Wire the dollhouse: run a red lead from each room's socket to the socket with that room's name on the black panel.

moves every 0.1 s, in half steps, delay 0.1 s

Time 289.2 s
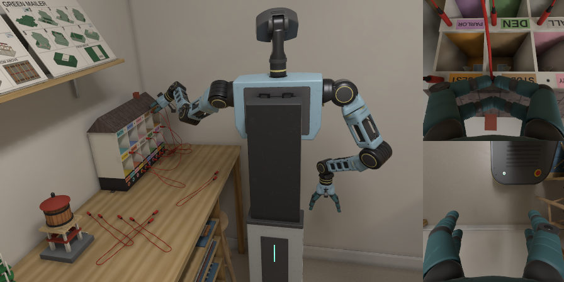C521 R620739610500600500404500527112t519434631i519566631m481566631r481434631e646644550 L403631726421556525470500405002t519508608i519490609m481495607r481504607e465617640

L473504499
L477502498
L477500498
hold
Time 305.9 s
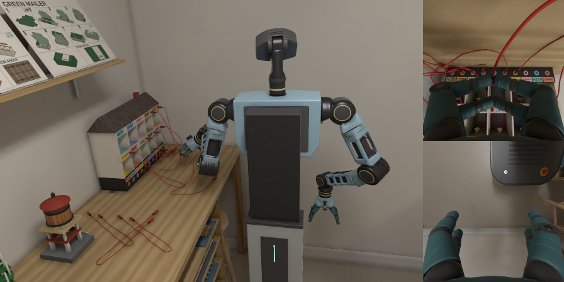C521 R620756610500600500404500527112t519434631i519566631m481566631r481434631e646662550 L442688688425563522471500404002t519508609i519490609m481495608r481505608e483667600

L428562518497504483500t500489490i500517485m500514487r500486487
L414540521t500487489i500519483m500515486r500484485
L407524523t500486488i500520481m500517484r500483483
L403510524500502497500t500486487i500521479m500517483r500482482
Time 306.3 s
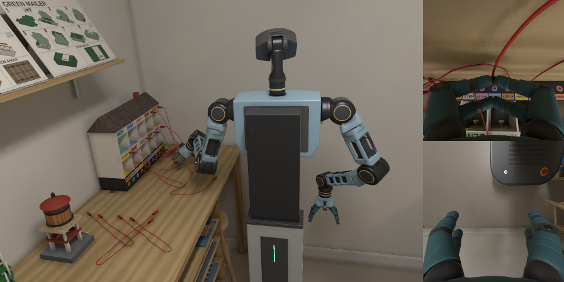C521 R620756610500600500404500527112t519434631i519566631m481566631r481434631e646662550 L431700690432570522469500405002t519508609i519491609m481495607r481505608e480665603

L402504525
L400500527
L402498525
L413496522
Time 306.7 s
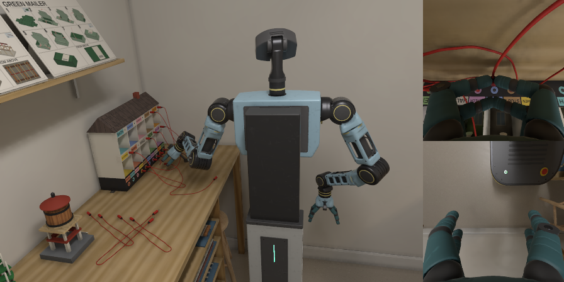C521 R620756610500600500404500527112t519434631i519566631m481566631r481434631e646662550 L415702695433571522469500405002t519508609i519491609m481495607r481504607e473661609

L427496519
L447496513
L462496508
hold
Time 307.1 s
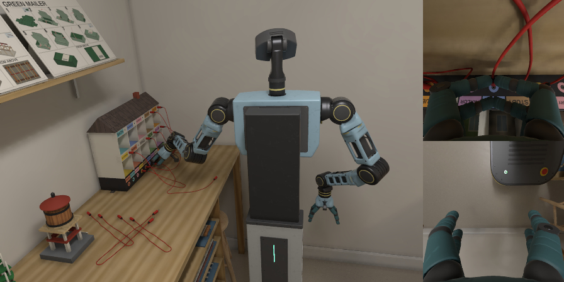C521 R620756610500600500404500527112t519434631i519566631m481566631r481434631e646662550 L402702699434571522469500405002t519508609i519491609m481495607r481504607e468656616

L492496500t500488490i500518484m500515487r500486487
Lt500490492i500515488m500511491r500489490
Lt500493495i500511492m500508494r500492494
hold
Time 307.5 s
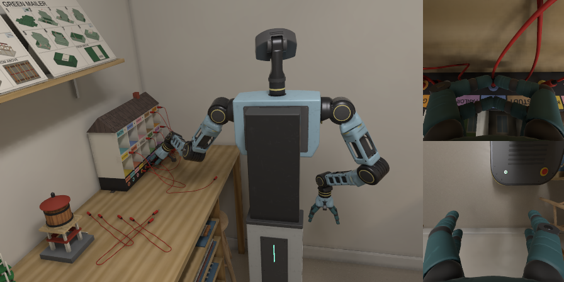C521 R620756610500600500404500527112t519434631i519566631m481566631r481434631e646662550 L399702699433571522469500405002t519508609i519490609m481495608r481505608e467655617

hold
hold
hold
hold
L504496498
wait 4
L499500499
L494500500
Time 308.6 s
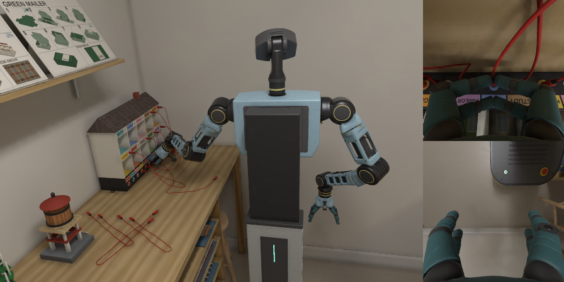C521 R620756610500600500404500527112t519434631i519566631m481566631r481434631e646662550 L399702699433571522469500405002t519508609i519490609m481495608r481505608e467655617

L490500502
L487498502
L486498500
L486498500
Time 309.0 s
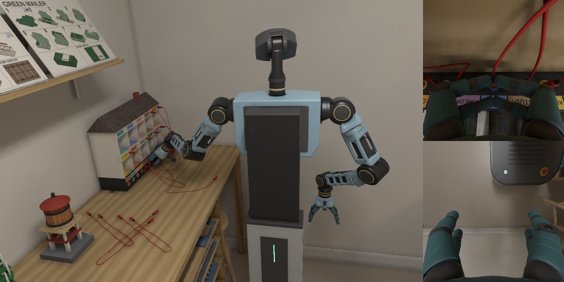C521 R620756610500600500404500527112t519434631i519566631m481566631r481434631e646662550 L398702700433571522469500405002t519508609i519490609m481495608r481505608e467654619

L487498502
L486498503t500492494i500512491m500509493r500490492
L487498502t500491493i500514489m500511491r500488490
Lt500489491i500516486m500513488r500487488
